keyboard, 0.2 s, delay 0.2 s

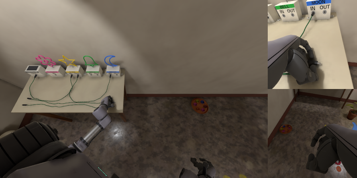R 363 693 -114, -8 89 45, 96 19 -22, 10, tips 15 29 109, 22 64 110, 5 44 74, -11 40 66, -27 38 60. L -184 830 273, 40 91 15, 47 -5 -88, 10, tips 15 -29 109, 22 -64 109, 5 -44 74, -11 -40 66, -27 -37 59. Base. Head 36 64. Camera 832, 0 90 44, 100 0 0

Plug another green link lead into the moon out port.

L> x1 thumb 1 -1 -1
